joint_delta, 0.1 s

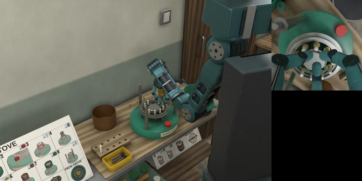R joints -23 13 108 -41 -104 -120, 457 78 181, 4 -1 -100, -60 80 -3, 15, tips 0 -17 152, 13 7 151, -13 8 151. Torso joints 813. Base. Camera -667 501 1008, 82 -20 -54, -26 -97 -3

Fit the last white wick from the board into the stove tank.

R471529552499454418526t500488501i511507501m488506501 B500500500
